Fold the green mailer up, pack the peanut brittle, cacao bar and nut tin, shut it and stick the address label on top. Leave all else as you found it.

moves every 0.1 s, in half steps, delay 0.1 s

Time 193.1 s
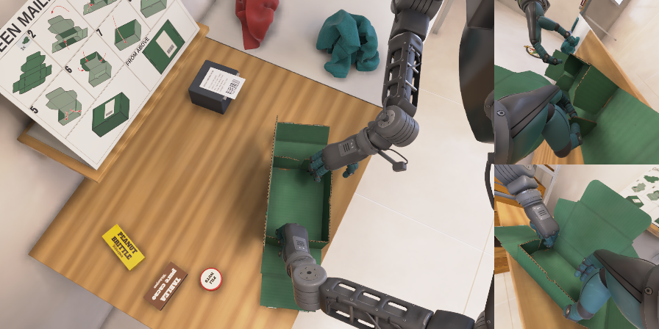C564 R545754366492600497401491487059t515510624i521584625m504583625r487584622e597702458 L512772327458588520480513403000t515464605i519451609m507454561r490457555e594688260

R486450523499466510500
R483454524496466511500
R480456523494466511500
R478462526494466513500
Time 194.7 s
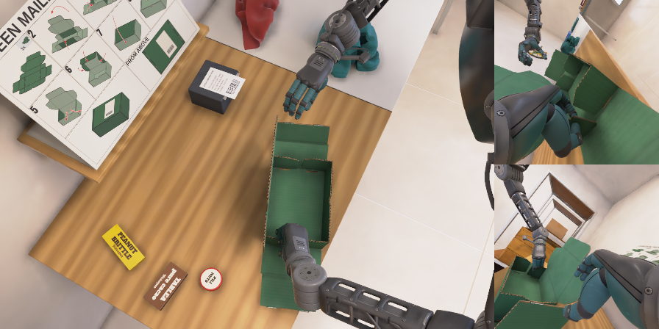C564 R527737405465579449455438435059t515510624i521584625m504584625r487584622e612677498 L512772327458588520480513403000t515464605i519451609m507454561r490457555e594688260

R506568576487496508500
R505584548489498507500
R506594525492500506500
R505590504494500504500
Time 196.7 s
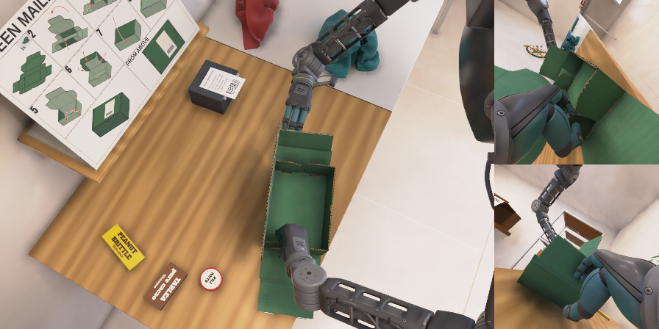C564 R524762398479560423484420442056t515510624i521579625m504582624r487584622e599697472 L511772326457588520480512403000t517465605i519450609m507455561r490457555e594687260

R497490448500486500500i500508501
R499494453503488499500m500503501
R501492460504492499500i500501500m500504501
R501492466504492499500i500498499
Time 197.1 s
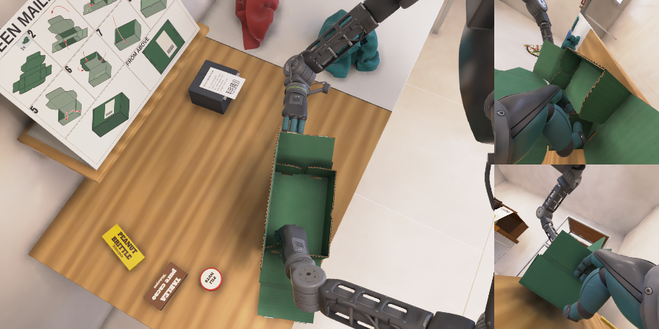C564 R523760388486559421490419442059t515510624i521586626m504581625r487584622e593698468 L511772325458588520481512403000t520465606i519450609m507455561r490457555e594687260

R501492466505492498500m500505501 Lt500487492i505519484
R500492468504494499500i500498500
R503496480m501505501
R505500491503498499500m501505500
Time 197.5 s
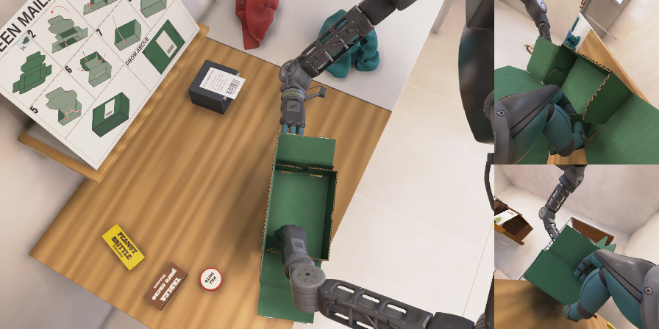C564 R522758382490561421493421440058t515510624i521584625m504582626r487584622e590697467 L510771325458588520481512403000t521466606i519450608m507455562r490457555e593687260

Rm501505500
Rm500505500
hold
R503502503m499505501
R504504514500504500500
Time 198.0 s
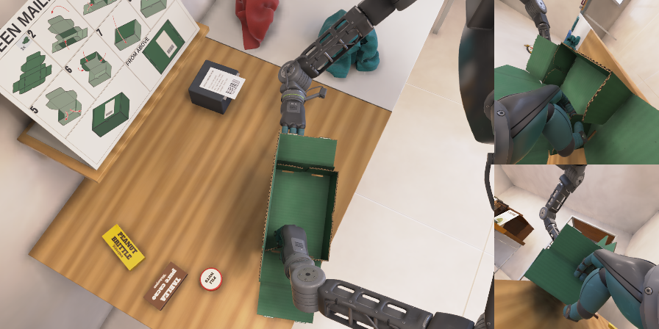C564 R522758382491561421493421439059t515510624i521583626m505583625r487584622e589697467 L511771325458589520480512403000t522466606i519451608m507455562r490457555e593687260

R504506525498508499500m499505500
R505508534497508501500
R505510535497508501500
R505510535498508499500m500503500
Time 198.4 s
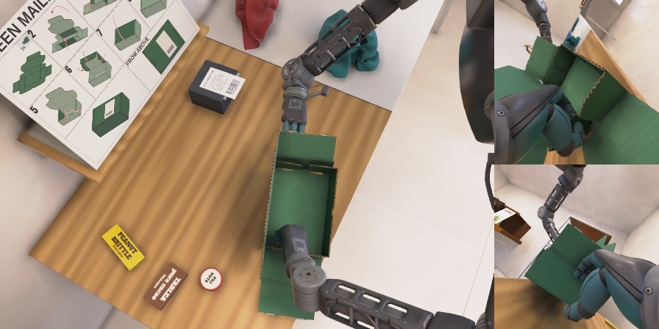C564 R523759385488560421491420441059t515510624i521583626m504585626r487584622e592698468 L511772326458589520480512403000t521466606i519451608m507455562r490457555e594687260

R506510538500510500500m500501500
R505512540503514499500
R507514542504516499500
R509514543504516499500m500499500
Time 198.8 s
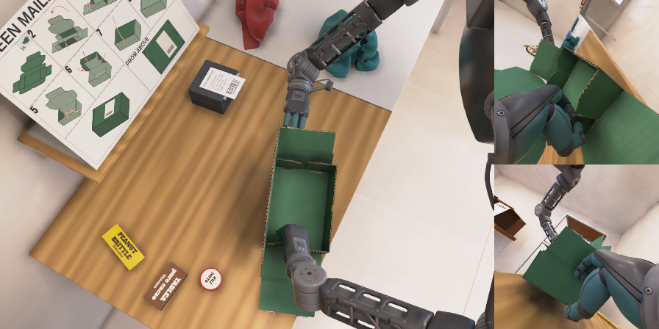C564 R524761394481560422486420442060t515510624i521583626m504587626r487584622e596697471 L512772326458589520480512403000t520466606i520452608m506454562r490457555e594687260

R508512545505518498500m500498500
R510512546505518498500m500497500
R509510541505516498500
R504506525
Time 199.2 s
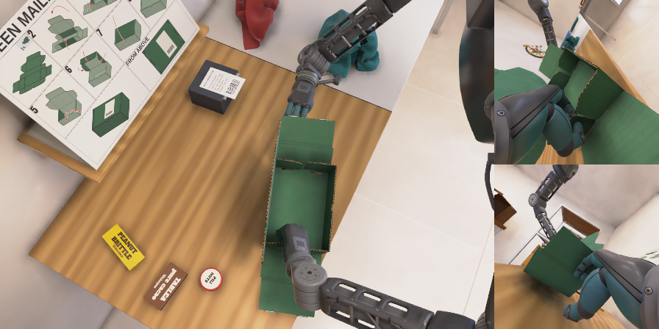C564 R525764402474563427479422441060t515510624i521583626m504585626r487584622e604696475 L512772326458589519480512403000t520466606i520452608m506454561r490457555e594687260

R502502507502502501500
hold
hold
Lt500486491i504516486
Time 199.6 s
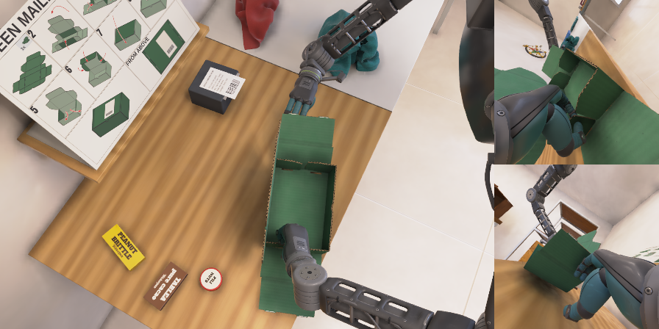C564 R526765406470564429475423441059t515510624i521583626m504584626r487584622e606696476 L512773326458589519480512403000t520466606i520452608m506454561r490457555e594687260

hold
hold
R501502503
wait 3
Re494494506
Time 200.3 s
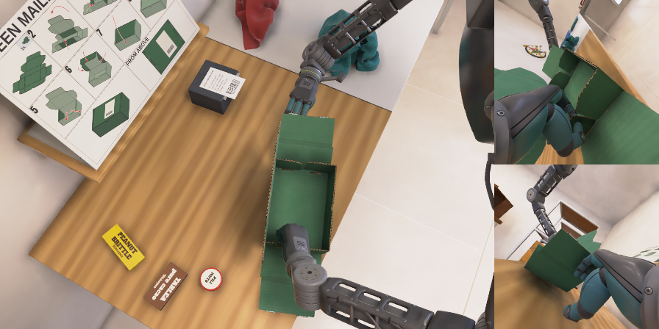C564 R526765406470564429475423441059t515510624i521583626m504584626r487584622e606696476 L512773326458589519480512403000t520466606i520452608m506454561r490457555e594687260

Re487488514
Re481486519
Re478484520
Re482486517
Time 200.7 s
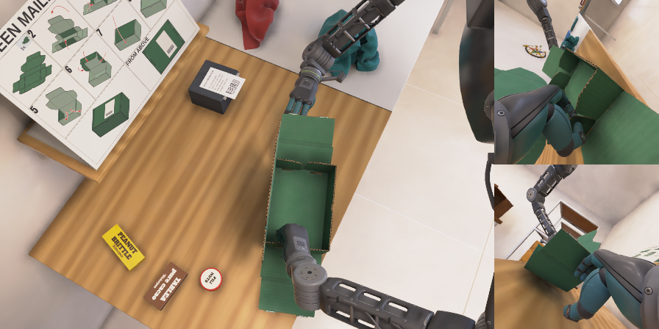C564 R526765406470564429475423441059t515510624i521583626m504584626r487584622e604694479 L512773326458589519480512403000t520466606i520452608m506454561r490457555e594687260

R501500503
hold
hold
R504498508500502500500
R514488534505512498500 L503508503
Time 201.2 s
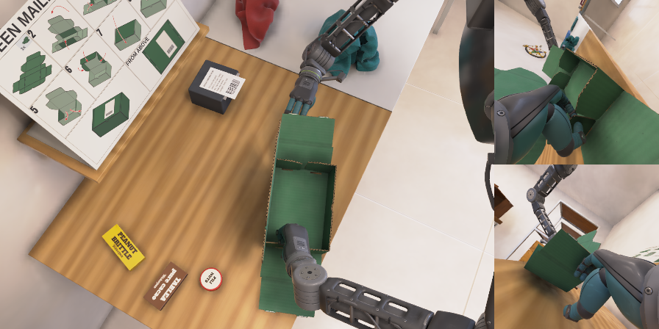C564 R526765406470564429475423441059t515510624i521583626m504584626r487584622e601692481 L512773326458589519480512403000t520466606i520452608m506454561r490457555e594687260

R525474562510520495500 L503506503
R527446558515520493500 L504504508
R519418532518514491500 L504504508
R509400503518510489500 L502504505
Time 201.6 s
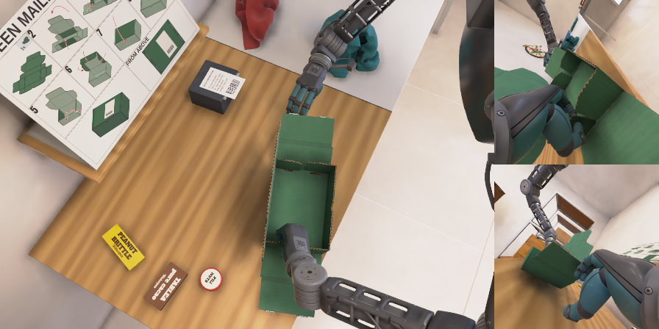C564 R530759416465570438466429439059t515510624i521583626m504584626r487584622e611685491 L512772327458589519480512403000t520466606i520452608m506454562r490457555e594687260

R505396485518506489500 L502504505
R503416467516502491500
R500440456513502492500 Lt501486490
R500452449513502492500 L502504501
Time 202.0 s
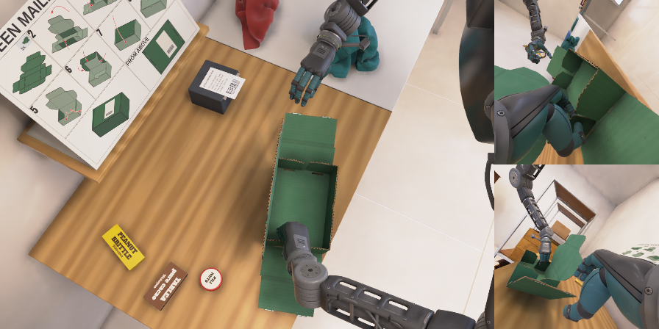C564 R531741415468580449458440432059t515510624i521583626m504584626r487584622e613670504 L512772327458589519480512403000t520466606i520452608m506454562r490457555e594687260

R500462449513500492500
R498474449513500494500 L502504501
R498480444513500494500 L501504498
R497486442511500493500
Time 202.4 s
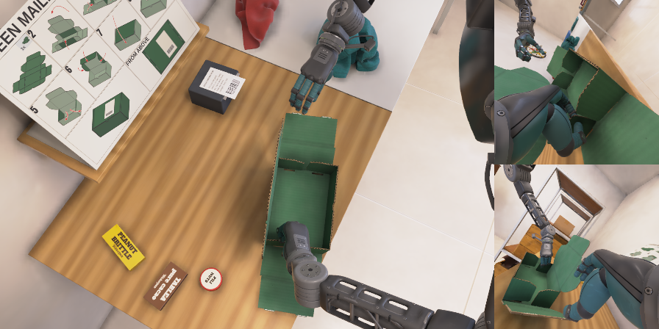C564 R531732403473587458453450427059t515510624i521583626m504584626r487584622e600662507 L512772327458589519480512403000t520466606i520452608m506454562r490457555e594687260

R490498437508498494500 L501506496
R485510427506498496500e424518457 L502508494
R480516423 L500508494
R482518430 L501508496
